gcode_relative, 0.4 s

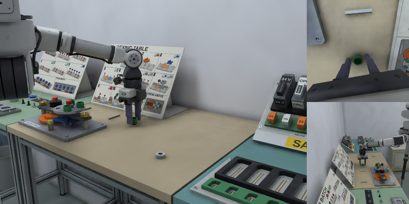R 745 131 22, 0 0 -100, 99 15 0, 43. Base. Camera -24 -594 368, 75 61 -26, 63 -78 -2

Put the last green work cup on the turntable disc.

G91 G1 X0.0 Y0.0 Z0.0 A0.0 B0.0 C0.0 S16.9
